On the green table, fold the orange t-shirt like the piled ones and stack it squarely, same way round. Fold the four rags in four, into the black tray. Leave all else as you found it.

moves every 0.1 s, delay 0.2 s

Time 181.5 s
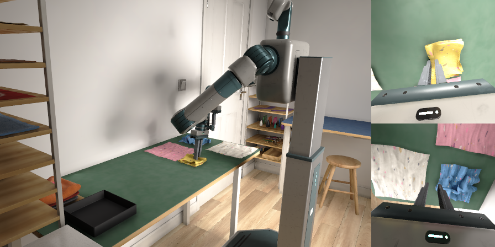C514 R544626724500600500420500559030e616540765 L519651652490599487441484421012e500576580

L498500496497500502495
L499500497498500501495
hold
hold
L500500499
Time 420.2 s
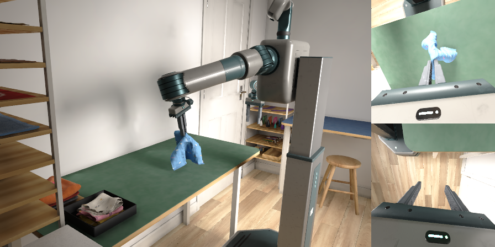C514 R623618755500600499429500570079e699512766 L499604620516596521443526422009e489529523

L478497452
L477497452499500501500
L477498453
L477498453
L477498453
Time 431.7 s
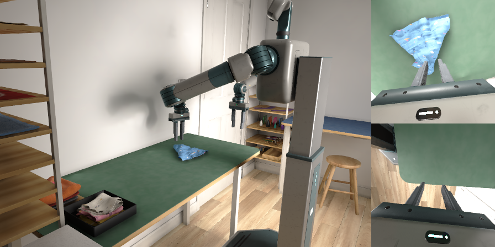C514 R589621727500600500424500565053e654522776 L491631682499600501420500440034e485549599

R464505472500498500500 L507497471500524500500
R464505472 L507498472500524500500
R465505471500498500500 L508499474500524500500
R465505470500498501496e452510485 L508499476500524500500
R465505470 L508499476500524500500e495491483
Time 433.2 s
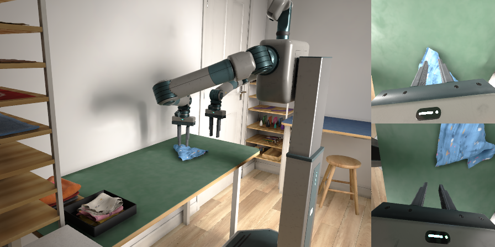C514 R547629696500600500420500560038e601536759 L499631653500600500405500531034e479542574

R474505477 L509501481500519500500
R480504481 L507501485500516500500
R485503486500499501497 L506500489500512500500
R491501491 L504500493
hold
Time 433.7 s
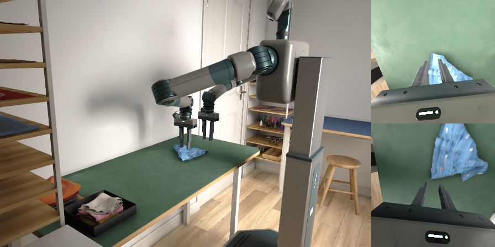C514 R536631687501600500420501559038e589538750 L502632645500600500417500555034e479540568

hold
L502499500
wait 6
R502500502 L502499501
hold
hold
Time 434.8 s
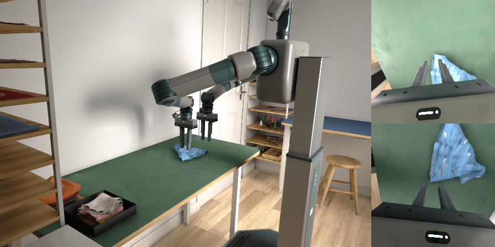C514 R534631685500600500419500559035e587539748 L502632644500600500419500559034e479540566

hold
hold
R501503498 L501503503500502500500
R500508495500499500500 L501508505500504500503
R499515491500498500500 L501515508500507501500
R497521489500496501503 L501520510500510501500
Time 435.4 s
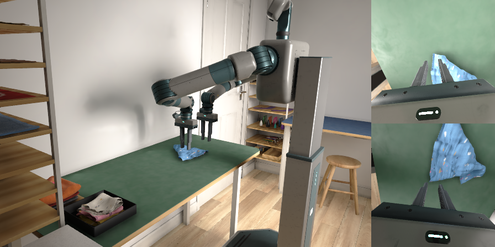C514 R534632686500600500419500559035e587539748 L502632645500600500420500560035e479540567

R497525489500496501500 L500525510501511501500e503509515
R498527491500496501500 L501527509501512501500
R500528495501496501500 L501528506501510501500
R500528496 L501528503501508501500
R501527498 L501526502
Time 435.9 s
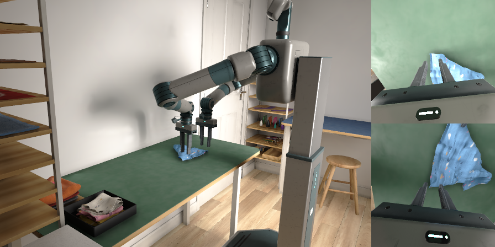C514 R533641682499600500417500555038e585544744 L502641648500600501428499569037e480543571

R501523499 L501523500
R501519500 L501518500
R501514500 L501513500
L502508500
R501504500
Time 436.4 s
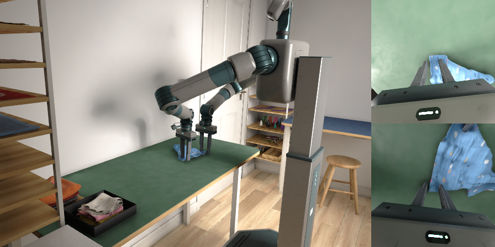C514 R533650681499600500415499553038e585550741 L502650649499600501432499573037e482548573

hold
L501501500
hold
hold
R500501501499500500494 L500501501500500500495
R499501501499500500488 L499501502500500500490
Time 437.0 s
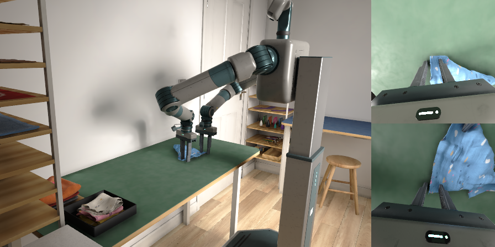C514 R533652681498600501415498553038e586551740 L502652649499600502432498573037e482549573

R498501502 L498501503
R498501502500500500495 L498501503499500500494
R497501503 L497501504
R497501503500500500494 L497501504500500500495
R496501503 L497501504
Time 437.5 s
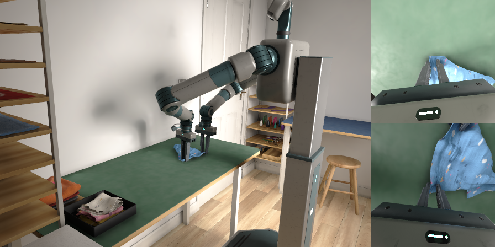C514 R532651682498600500415498553021e586551740 L502652649499600501432498573020e482549574

R496501503500500500495 L497501504500500499494
R496501503 L496501504
R496501503500500500495 L496501504500500500495
R496501504500500500495 L496501504500500500495
R496501504 L497501503
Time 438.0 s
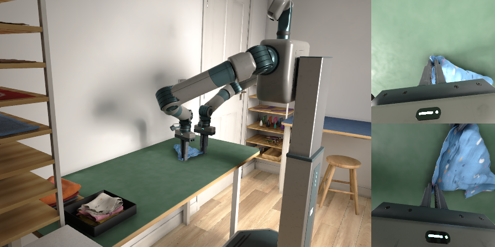C514 R531651683498600501415498553002e585551740 L500652651499600501432498573002e482549575

R497501503
L498501502
L499501501
hold
hold
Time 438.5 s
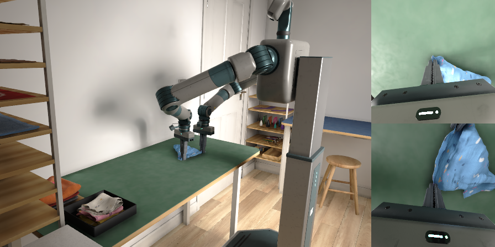C514 R529651684499600500415499553002e585550740 L499652652499600501432499573002e482549576

R499493502 L500493500500499500500
R498484504499501500500 L500484499500498500500
R497470506499502499500 L499470499499496500500
R497458507 L499458499499495499500
R496451507499502499500e495469513 L499451499499494499500
R495448508500502499500 L498448500499493499500e490474496
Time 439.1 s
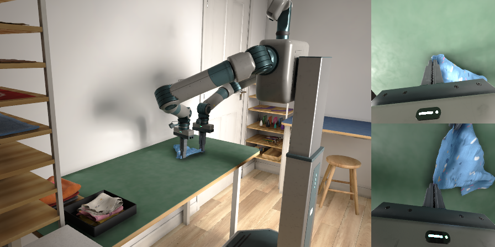C514 R528647685499600500416499554002e585548741 L499647652500600501430499572002e481547576

R494448508500502499500 L497447500499494500500e490472497
R493447508500503500500 L496447501499494500500e490471498
R494447508 L496447502500494500500
R494447508500502500500 L496447502500494500500
R494447508 L496447502500494500500
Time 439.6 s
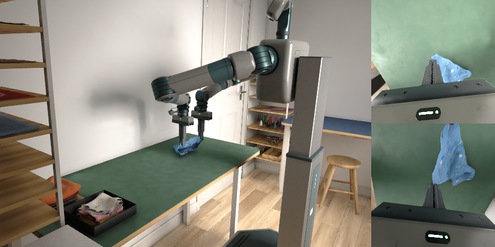C514 R526627688500600499418500557002e583536746 L497627652500600500425500566002e478537573

R494447508500501499500 L495447502
R494447507500501499500 L495447503499497500500
R494448507 L494448503499498500500
R495451506500501500500 L495451504
R496456506 L495457503
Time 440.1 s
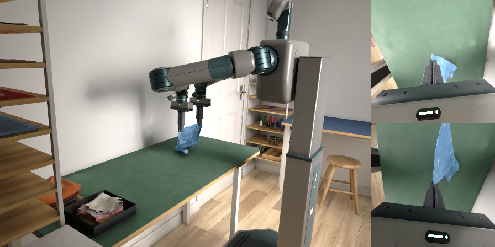C514 R523607691500600499419500558002e583524750 L495607653500600501421500561002e475527572

R497465504 L496465502499499500500e497480505
R499473503 L497473502e497482504
R499483502 L498483501e498488503
hold
hold
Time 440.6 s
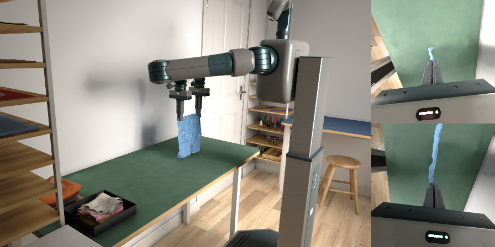C514 R521593692499600499419500559002e582515751 L493593655501600500420500560002e473519572

hold
hold
hold
hold
hold
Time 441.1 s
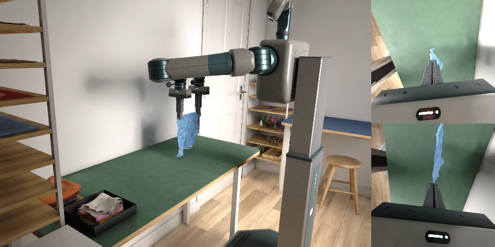C514 R521591692500600499419500559002e582514751 L493591655501600500420501560002e473517572

hold
hold
hold
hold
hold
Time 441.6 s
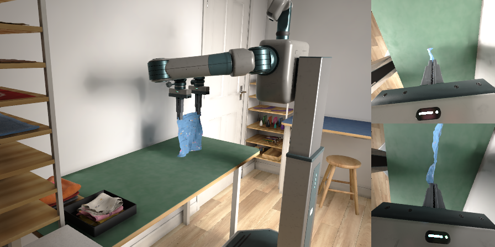C514 R521591692500600499419500559002e582514751 L493591655501600500420501560002e473517572

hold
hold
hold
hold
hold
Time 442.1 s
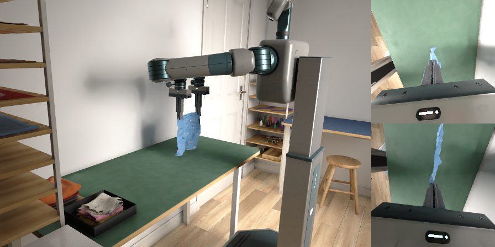C514 R521591692500600499419500559002e582514751 L493591655501600500420501560002e473517572

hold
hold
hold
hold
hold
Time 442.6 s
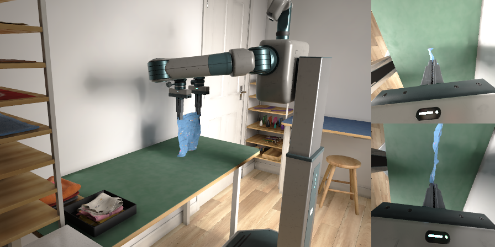C514 R521591692500600499419500559002e582514751 L493591655501600500420501560002e473517572

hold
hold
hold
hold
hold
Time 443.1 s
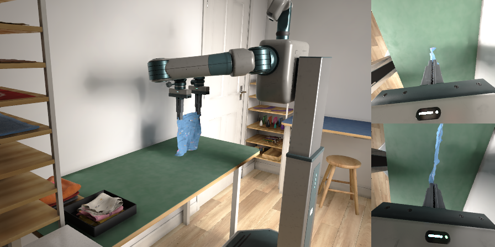C514 R521591692500600499419500559002e582514751 L493591655501600500420501560002e473517572

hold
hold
R506505498 L505504497
R510510495 L510509495
R517517490 L517516490
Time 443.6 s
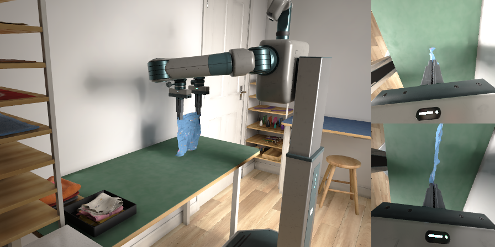C514 R521591692500600499419500559002e582514751 L493591655501600500420501560002e473517572

R523521486 L523522487
R528524483 L528524483
R531523481 L530524481
R532523481 L532523480
R533522480 L532522480
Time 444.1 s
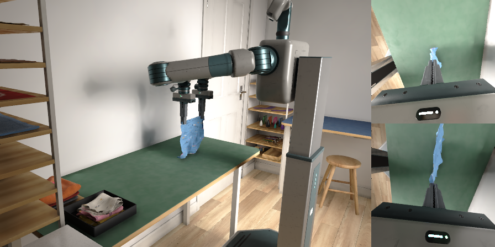C514 R527598688499600499419500559002e583517751 L500598651501600500420501560002e474520571

R532522481e502516498 L532522481
R532523481 L531523481
R531524482 L531524481
R530526482 L530525482
R530527483 L529527482
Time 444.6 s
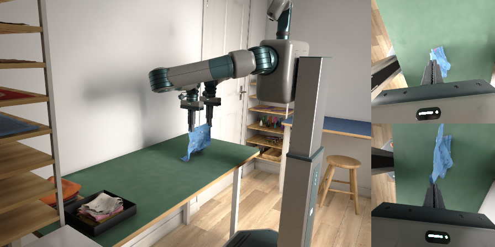C514 R539607680499600499419500559002e584524751 L511607643500600500420500560002e475527567

R528528483 L528528483
R528529484 L527529483
R527530484 L526530484
R526531485 L526531484
R525532486 L525532485e508522498
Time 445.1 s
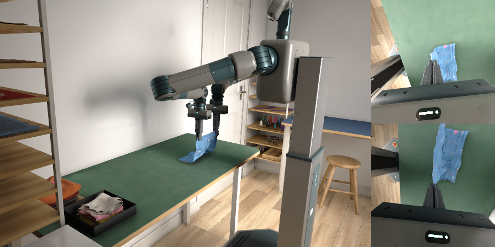C514 R549618673500600499419500559002e585533749 L521618636501600500420501560002e477535565

R524533486 L524533486
R524534487 L523533487
R523534488e506525491 L522534487
R522534488 L522534487
R521535488 L522535487
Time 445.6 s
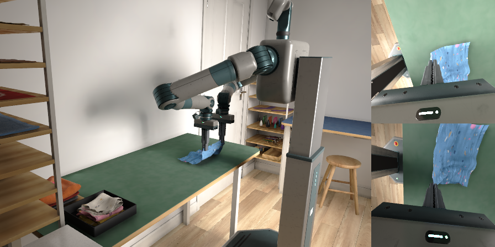C514 R558630668500600499419500559002e587544746 L530631630501600500420501560002e481545564

R521534488 L521534487
R520532488 L519532488
R518528489 L517528489
R514522492 L514522491
R511517494 L511517493
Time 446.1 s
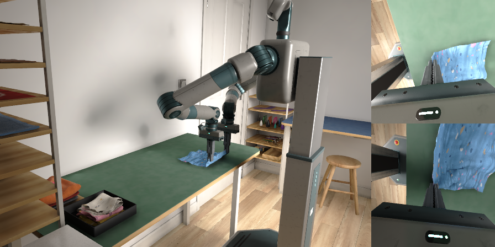C514 R565644663500600499419500559002e590554742 L537644625501600500420501560002e485554562

R507510496
L504505498
hold
L501500499
hold
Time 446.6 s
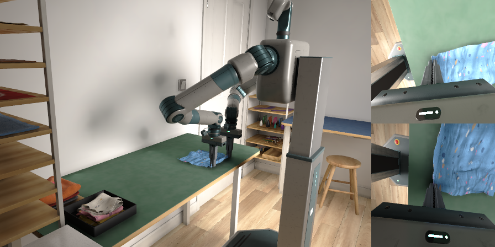C514 R568649661500600499419500559002e592560739 L541649623501600500420501560002e488559561

hold
R498496502 L498496501
R495492504 L494492504
R490486507 L489485507
R486481510500500499500 L485481510
R483477511499500498500 L483478511499499498500
R482476512498500496500 L482476511498499496500
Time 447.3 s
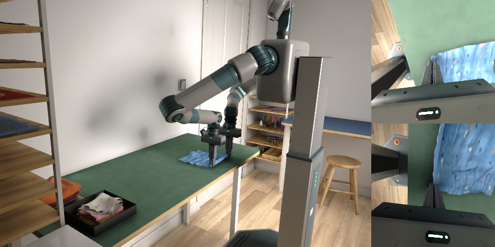C514 R567648661500600499419500559002e591558740 L539648624501600500420501560002e487557561

R481476512497500494500e491473510 L481476512497500495500
R480477512496500494500e492474510 L480477512496500494500
R480479513496500493500 L480479512495500494500e487476511
R479481514496500493500 L479481513495500493500
R479484514495500492500 L478483514495500492500
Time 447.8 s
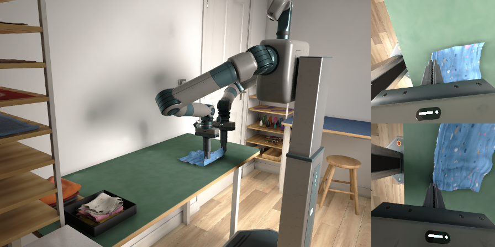C514 R559639666505600496419506559002e588550744 L532639629505600497420506559002e483550563

R477486515495500491500 L477486514495500491500
R477489515494500491500 L476489515494500491500
R476492515494500491500 L476492515494500491500
R476497515495500491500 L476497515494500491500
R476502516495500491500 L476501515495500491500
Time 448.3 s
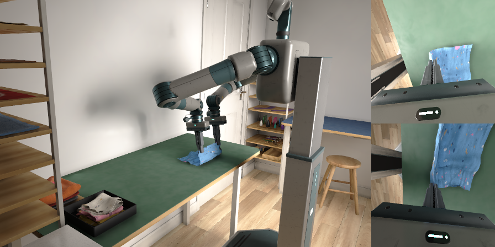C514 R551633671515598490420519558002e586543746 L523634634516598490421518558002e480542567

R476506515495500491500 L476506515495500492500
R476509515495500492500 L476509515495500492500
R477512514495500492500 L477511514495500493500
R478513515496500493500 L478513514496500493500
R480515514496500494500 L479515513496500494500
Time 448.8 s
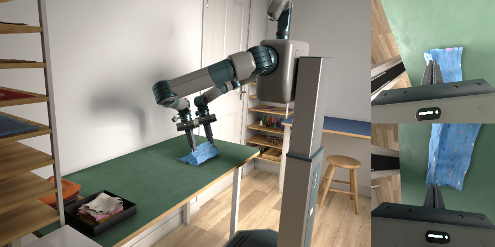C514 R541634677527595482424532556002e583543743 L514634640527595483424532556002e479541573

R481517513497500495500 L480517513497500495500
R482520512497500496500 L481519512497500496500
R482521511498500496500 L482521511497500496500e507511528
R484521510498500496500 L484521510498500497500
R487520509 L486520508498500497500
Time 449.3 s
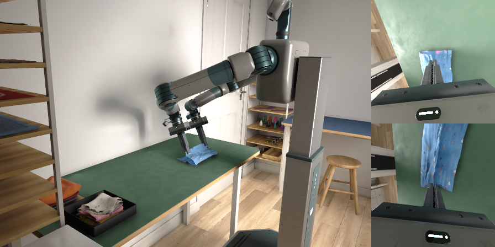C514 R533640683535591477427542554002e579547736 L505641646536591478427542554002e481545582

R490516507499500498500 L489517506
R493512506499500499500 L493513505499500498500
R497508503 L496507503
R499504502
hold
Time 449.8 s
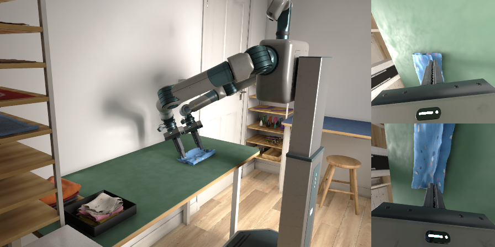C514 R527648686539588474429547553002e575552728 L500648649540588476429547553002e484549590

hold
hold
R500500502501500503510 L499500501500500504509
R498500503502500505522 L498500502501501507522
R497500504503501508500 L496501503502501509500
R495501505504501509500 L496500504503501509500
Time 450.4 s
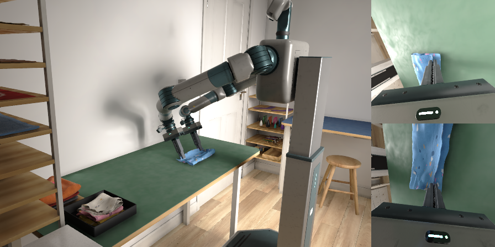C514 R527649687539588474429547552002e574552727 L499649649540588475429547553002e484550591

R495500505504501510500 L495500505504500509500
R493498505505500510500 L494498506505500510500
R493493505507500512500 L493493506507500512500
R493487505508500513496 L493487505509500513496
R497476502509500514500 L497476503510500513500e490481478
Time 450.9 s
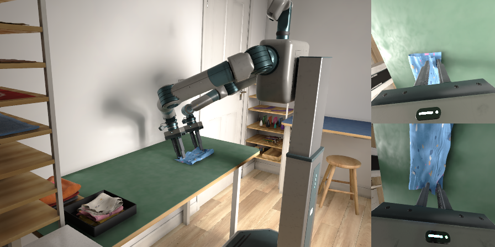C514 R525649688529593479425536555024e577550732 L497649651529593479425536555024e483548589

R502469499508500513497 L502469500509500512497
R507471496507500511500 L507471496507500510500
R511479494506500509497 L511479494506500509497
R515488491505500507500 L514488491505500507500
R519493489504500506497 L518493489505500506496
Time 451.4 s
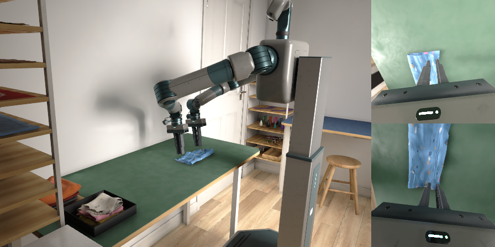C514 R523642689513599490420516558017e580543740 L496642652513599490421517558017e479542581

R524495486504500506500e505496507 L522495485504500506500
R529496484504500506500 L526496482504500506500
R534496482504500506500 L530496479504500506500
R536497480504500506497 L533497478504500506497
R537498480503500505500 L533497478504500505500
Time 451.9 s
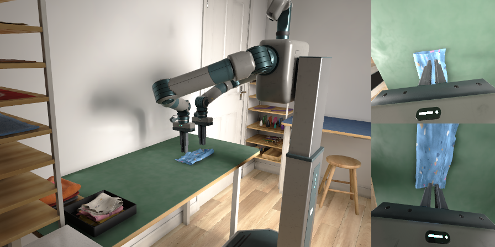C514 R530638685504600496419505559011e583540744 L502639647504600497420505559010e479540573

R534498480503500504500 L531498479503500505500
R530499484502500503500 L526499482503500504500
R524499487502500503500 L521499486
R516499492 L514499491
R509499495501500501504
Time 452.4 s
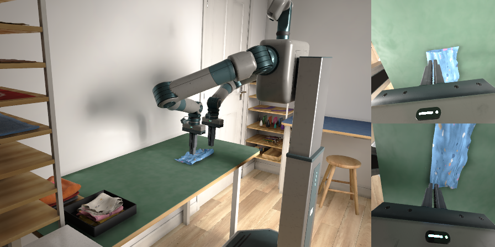C514 R543638677497600501419497559006e586542745 L513638639497600502419497559004e480543565

R504499498500500500504
R502500500500500500497
hold
hold
hold
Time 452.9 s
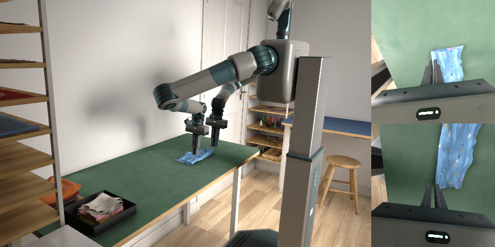C514 R546638675495600502419495559003e586544745 L516638636496600503419495559004e481544564

hold
R499501502 L500501500
R496504504 L498504501e499499503
R493508506 L496509502e500501504
R491512507500500499500 L494512503e500502505
R491515507 L495515503
R493517506 L497517502
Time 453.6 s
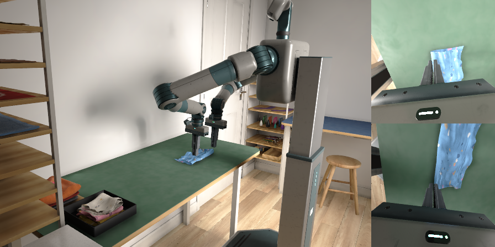C514 R545639676495600502419495559004e586544745 L516639637496600503419495559004e481544564

R497519503 L499519501
R499519501 L500519501
R501519500 L501519500
R501517500e501507496 L501517500500500500500
R501514500 L501514500
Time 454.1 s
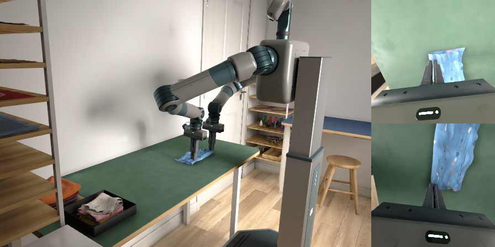C514 R543646678497600502419496559004e586547744 L514646637496600503420495559004e482547565

R501511500 L501510500
L501506500
L501503500500500500497
hold
L501500500500500500505
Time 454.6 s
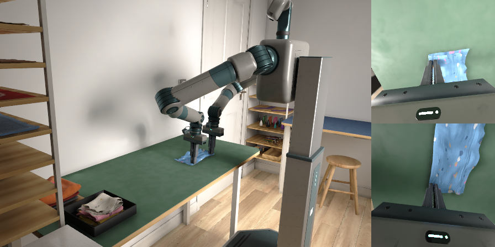C514 R543651678496600502419496559004e587550742 L514651637497600503420496559004e483550566

L501500500500500500507
hold
hold
hold
R498500502499500500514 L498500502500500500514
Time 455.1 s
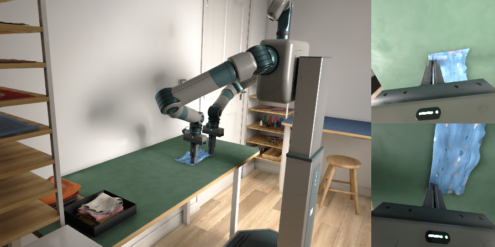C514 R543651678496600502419496559004e587550742 L514651637497600503420496559004e483550566

R495500504499500500529 L495500504500500500528
R493500506 L493500506
R492500506500500500514 L492501506499500500514
R490500507500500500500 L490500507
R491500507500500500514 L491500507500500500514
